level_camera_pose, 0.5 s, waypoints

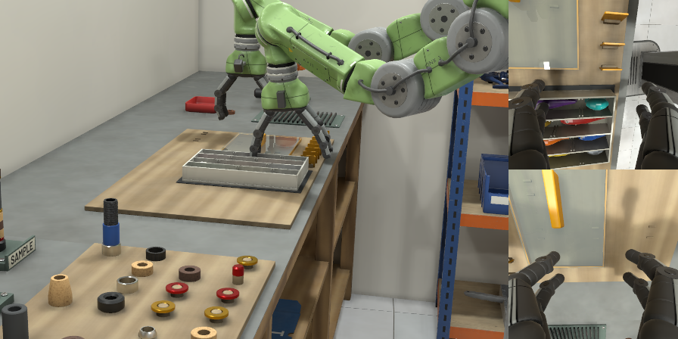R -10 393 1917, 0 100 0, -98 0 20, 89, tips 18 -53 147, 18 52 146, -18 52 147, -18 -52 147. L 84 411 1653, 14 99 7, 97 -12 -20, 126, tips 18 74 147, 18 -74 147, -18 -74 147, -18 74 147. Base. Camera 1262, 1 26 96, 100 -3 0
R498598729500600500402500520089t500500500i500500500m500500500r500500500 L521603663514599507597488480126t500500500i500500500m500500500r500500500 B500500500

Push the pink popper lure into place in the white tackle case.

R497598729500600500402500520089i500500501 L518598663515598510597487479126m500501500
